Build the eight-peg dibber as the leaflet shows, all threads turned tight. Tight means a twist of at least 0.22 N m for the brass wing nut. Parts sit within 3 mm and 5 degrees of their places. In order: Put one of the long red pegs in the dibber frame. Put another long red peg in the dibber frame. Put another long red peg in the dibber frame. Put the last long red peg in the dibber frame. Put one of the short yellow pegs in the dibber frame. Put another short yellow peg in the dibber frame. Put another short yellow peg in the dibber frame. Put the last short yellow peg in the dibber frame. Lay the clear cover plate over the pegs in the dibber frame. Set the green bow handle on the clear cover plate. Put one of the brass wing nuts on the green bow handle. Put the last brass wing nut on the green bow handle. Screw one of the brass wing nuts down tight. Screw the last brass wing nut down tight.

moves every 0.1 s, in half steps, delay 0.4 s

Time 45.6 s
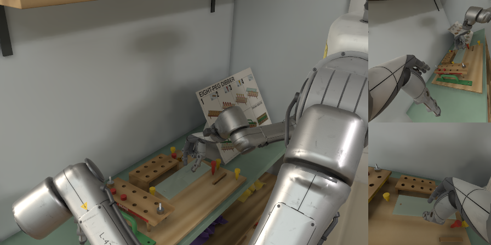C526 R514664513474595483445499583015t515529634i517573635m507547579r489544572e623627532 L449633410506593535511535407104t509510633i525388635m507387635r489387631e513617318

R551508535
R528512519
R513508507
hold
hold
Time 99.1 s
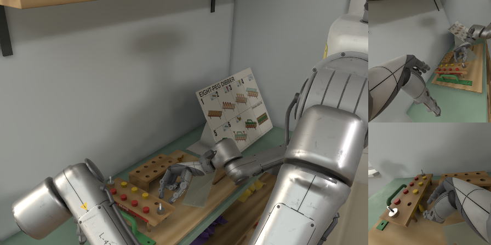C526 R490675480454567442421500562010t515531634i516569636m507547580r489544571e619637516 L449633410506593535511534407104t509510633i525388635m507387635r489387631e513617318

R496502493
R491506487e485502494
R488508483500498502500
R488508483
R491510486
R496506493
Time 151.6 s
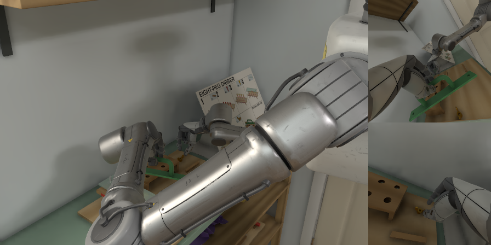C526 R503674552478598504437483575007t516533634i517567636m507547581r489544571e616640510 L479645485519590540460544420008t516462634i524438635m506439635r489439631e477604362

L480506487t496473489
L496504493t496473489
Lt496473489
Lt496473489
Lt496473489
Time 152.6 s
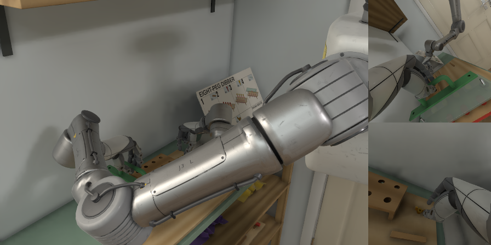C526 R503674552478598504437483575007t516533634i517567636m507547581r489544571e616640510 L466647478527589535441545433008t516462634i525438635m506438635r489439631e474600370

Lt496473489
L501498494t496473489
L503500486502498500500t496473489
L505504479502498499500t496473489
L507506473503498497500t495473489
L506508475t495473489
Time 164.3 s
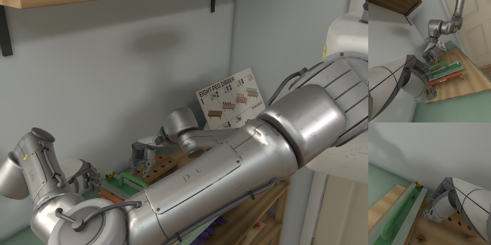C526 R473664490482596481419497559007t516534634i517568636m507546578r489544571e588633517 L442643439521594528463534413032t515474634i525426635m507426636r489425631e475589339

hold
hold
hold
Li500499500
Lt499505501i499492502m499505497r500502499
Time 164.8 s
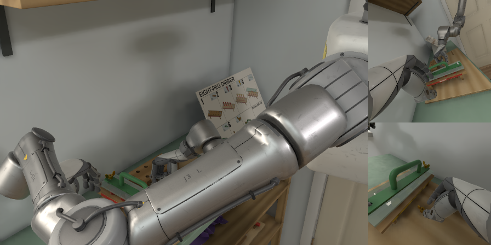C526 R486674489484595472411499547007t516534634i517568636m506547580r489544571e600634521 L442643439521594528463534413032t515474634i525426635m507426636r489425631e475589339

Lt497517502i496479503m499520481r499517490
Lt495529500i494471500m500526462r500528471
Lt496529497i493475497m501519453r501528451
Lt497520497i495483496m501505470r502512456
Lm501501487r501502473
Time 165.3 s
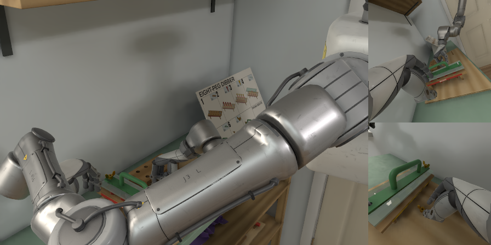C526 R486674489485595472412500547007t516534634i517568636m506547580r489544571e600634521 L442643439521594528463534413039t513480636i524416638m506434629r488431628e475589339

Lm500500494
Lr500500496
hold
hold
hold
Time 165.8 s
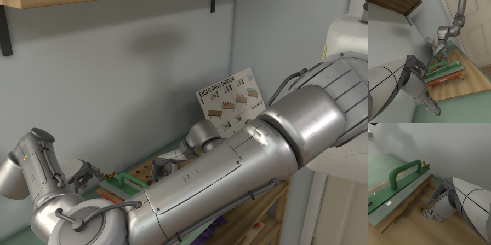C526 R485674489485595472412500547007t516534634i517568636m506547580r489544571e600634521 L442643439521594528463534413073t509510633i517388634m507453583r490456574e475589339

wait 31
R502506500 Lt501496501i500507502
R502514500 Lt501493501i500510502
R502520500
R501522502 Lt501496500i500504500
R501516502 Lt501497500i500502500
R502510500t500502500i500497500 Lt501496500i500503500
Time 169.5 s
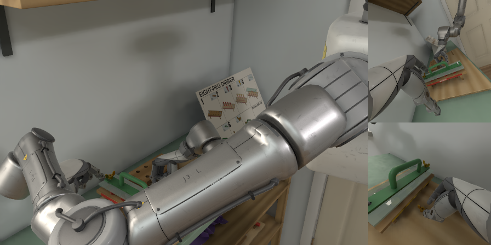C526 R485676489485595472412500547007t516534634i517568636m506547580r489544571e600634520 L442643439521594528463534413067t509506634i517394636m506453580r489456572e475589339

Rt501505500i501494500 Lt501496500
R502502499i501493500 Lt501496500i500503500
R502500500t501505500i501493500 Lt501496500
Rt501504500i501493500 Lt501496500i500502500
Rt501504500i501494499 Lt501496500i500502500
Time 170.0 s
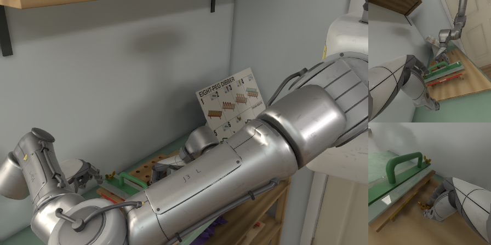C526 R485680489485595472412500547004t516536634i517565636m506547580r489544571e600635519 L442643439521594528463534413056t510499634i517401636m506453580r489456572e475589339

Rt501504500i500496499 Lt501496500i500503500
Rt500502499i500496499 Lt501496500
R504496501t501507497i501492497m500500498r500500498 Lt501496500i500502499
R504482501t501510496i502487495m501500496r500500497 Lt501496500i500503499
R502466499t501512496r500500497 Lt500496500i499504500
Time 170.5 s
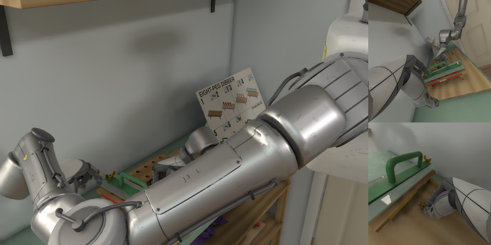C526 R485680489485595472412500547000t517541635i518558636m506547580r489544571e600635519 L442643439521594528463534413048t511493634i517404636m506453580r489456572e475589339

R502440499t501511496m500500497r500500497e487486521 L508496508i499506500
R501422494t501511496m500500497r500500497e481482526 L512494517498500501500t501497500i500506500
R502424476500494502500t501511496m500500497r500500497 L520494527497502503500i500505500
R503436455500488502500t501511496m500500497r500501497 L526492537495504503500t500498500i500505500
R502450431501482504500t501511497m500500497r500501497 L527492541t500498500i500505500
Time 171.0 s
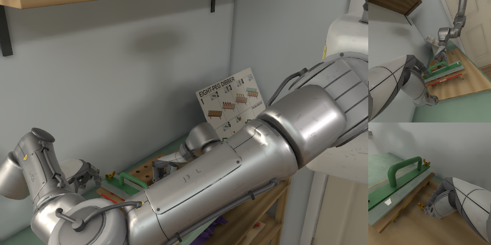C526 R485673489484595472412499547000t517541634i518556635m507547576r489544568e600634521 L443643439521594528463534413040t512487634i516410635m506453580r489456572e475589340

R502464416502476507500t501511497m500500497r500501497 L527490541495502503500i500505500
R502478416503476505500t501511496m500500497r500501497 L529492540495504503500t500498500i500505500
R503484427501480504500t501511496m500501497 L529490542495504503500t500497500i500505500
R503494453499488504500t500511496r500501498e483500494 L529492544495502503500t501497500i500505500
R502502476500494502500t500511496r500501499e490498498 L529492544496502501500t501496500i500505500
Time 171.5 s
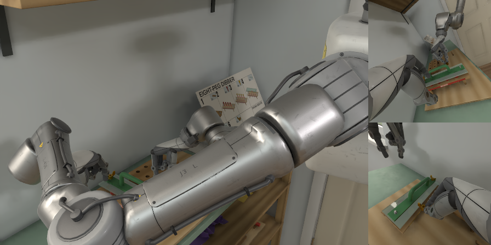C526 R485658475485594471407496535000t517542634i518556635m507547571r489545563e594632521 L448642449520595524461530413033t513484634i516418635m506453580r489456572e473588345

R502504492t500511496 L529490544498504501500t501496500i500505500
Rt500511496 L529492542497504503500t501496500i500505500
Rt500511497 L529492542495502503500t501496500i500505500
R504498501t500511497 L527492541495502503500t501496500i500505500e489492538
Rt500511496 L528494540497504503500t501496500i500505500
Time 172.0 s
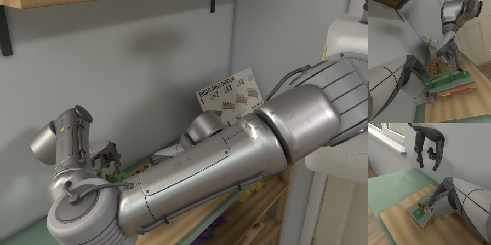C526 R485657463486594470404493525000t517542634i518556636m507548568r489546560e590633518 L455640460519596519457525413025t514480634i517425635m507453580r489456572e470588353

Rt500511496 L525498535498502501500t501496500i500505500
Rt500511496 L519506525498502501500t501496500i500506500
Rt500511496 L515516516t500496500i500506500
Rt500511496 L512518511t501496500i501506500
Rt500511496 L512518509t501496500i501506500
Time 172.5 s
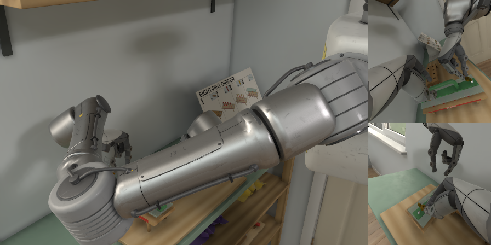C526 R485657463486594470404493526000t517542634i518556636m507548568r489547560e590633518 L461639471517597515455521413015t515474634i517432636m507453580r489456572e468587362

Rt500511496 L509516506t501496500i501506500
Rt500511496 L507510506t501496500i501506499
Rt500511496 L505504503t500496500i500504499
Rt500511496 Lt501496500
Rt500511496 Lt501496500
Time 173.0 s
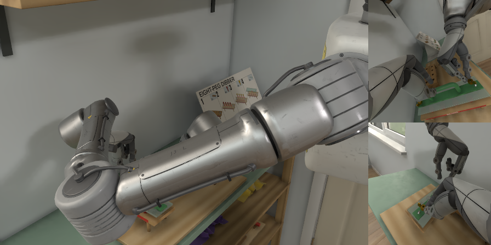C526 R485657463486594470404493526000t517542634i518556636m507548568r489547560e590633518 L464644474517598514454520414005t516468634i518441636m507453580r489456572e469590365

Rt500511496 Lt501496500
Rt500511496 Lt501496500
R507500498498504500500t500511496 Lt501496500
R510500494496508499500t500511497 Lt501496500
R513502491496510501500t500511497 Lt501496500
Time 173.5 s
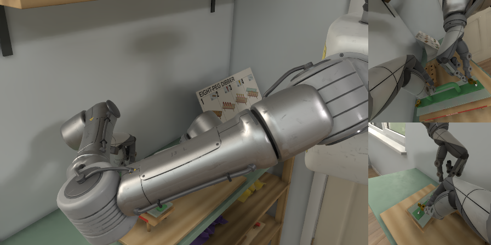C526 R485657463486594470404493526000t517542634i518556635m507548568r489547560e590633518 L464645475517598514454520414000t517462634i518445635m506453580r489456572e469591365

R511504490496510501500t500511496 Lt501496500
R508506492t500511496 Lt500499500
R505506497t500511496 Lt500496499i501505499m500500498r500500498
R502506500t500511496 Lt500496498m500500496r500500497
R502508500t499511496 L502498500r500500497
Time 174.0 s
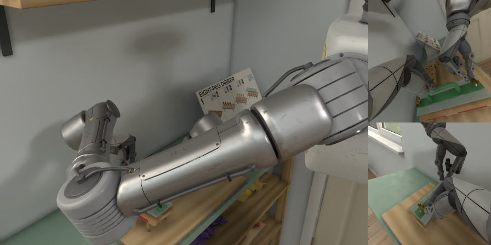C526 R487658462484593468405495532000t517542634i518556635m507548568r489547560e593636514 L464645475517598514454520414000t517458635i518444636m506453580r489456572e469591365

R502508500t499511496 Lt501495498i501505498m500500497r500500497
R502506499t499511496 Lt500495499m500500498r500500497
Rt499511496 Lm500500498r500499497
Rt499511496
R504498501t499511496
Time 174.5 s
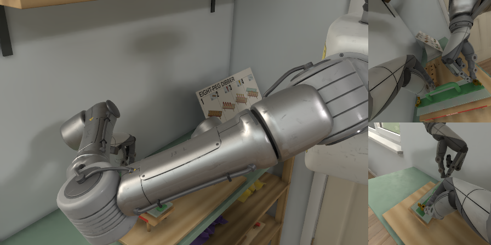C526 R487660461484593468406495533000t517542634i518556635m507548568r489547560e594636513 L464645475517598514454520414000t517458634i518445635m507453576r489456568e469591365

Rt499511496 Lt501496499
Rt499511496 Li501504499
Rt499511496
Rt499511496
Rt499511496 Lt501497498
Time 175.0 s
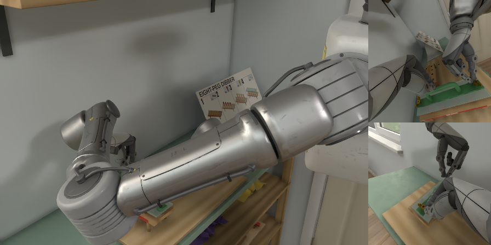C526 R488660461484593468406495533000t517542634i518556636m507548568r489547560e594636513 L464645475517598514454520414000t517457635i518445635m507453574r489455565e469591365

Rt499508497i501491497
Rt500503499i501497499 L502500500
R502496500t500499500i500501500 L502502499
L504504499i500503499
Rt500499500 L502506500
Rt500499500i500501500 L502508500
R502496500t500497500i500503500 L502508499
